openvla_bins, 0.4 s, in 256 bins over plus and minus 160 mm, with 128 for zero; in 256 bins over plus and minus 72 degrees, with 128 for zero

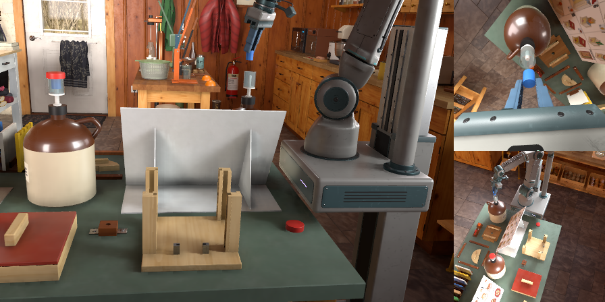R 72 -320 1362, -31 86 41, -47 24 -85, 22. Base. Camera 487, 5 -96 -29

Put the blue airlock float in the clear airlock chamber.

129 137 130 128 128 128 43 128 128 128
